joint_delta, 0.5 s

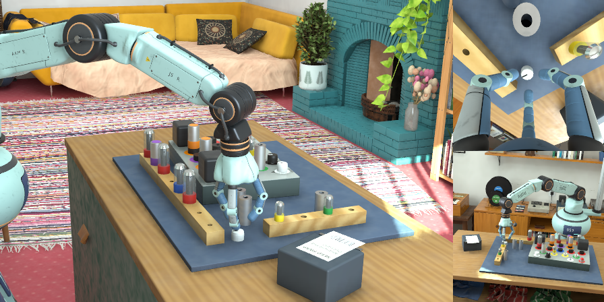R joints 48 64 46 10 65 13, 478 -500 63, 9 4 -100, 42 -91 0, 40, tips 0 -28 146, 24 14 146, -25 15 146. Torso joints 311. Base. Camera -61 -1744 646, 36 88 -31, 93 -37 1

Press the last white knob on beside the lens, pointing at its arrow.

R499499512500489500501t500499500i501500500m500500500 B500500500
